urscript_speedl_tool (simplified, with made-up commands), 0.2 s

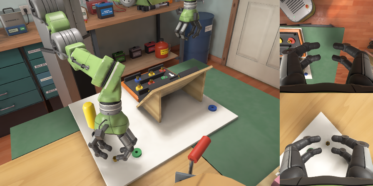R -113 483 355, -6 96 -27, -98 -1 20, 25, tips 18 -20 130, 18 20 131, -18 20 131, -18 -20 131. L 220 373 969, 0 100 0, 86 0 51, 30, tips 18 23 131, 18 -23 131, -18 -22 130, -18 23 131. Base. Camera 529, -4 59 81, 100 7 0

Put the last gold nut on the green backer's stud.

right: speedl(in_tool([0.008, 0.017, 0.060, 0.00, 0.06, 0.02]), a=5)
right: rq_move(204)
right: set_thumb([0.000, 0.000, 0.000])
right: set_index([0.000, 0.000, 0.000])
right: set_middle([0.000, 0.000, 0.000])
right: set_ring([0.000, 0.000, 0.000])
left: speedl(in_tool([0.000, 0.000, 0.000, 0.00, 0.00, 0.00]), a=5)
left: rq_move(195)
left: set_thumb([0.000, 0.000, 0.000])
left: set_index([0.000, 0.000, 0.000])
left: set_middle([0.000, 0.000, 0.000])
left: set_ring([0.000, 0.000, 0.000])
set_base([0.000, 0.000, 0.00])
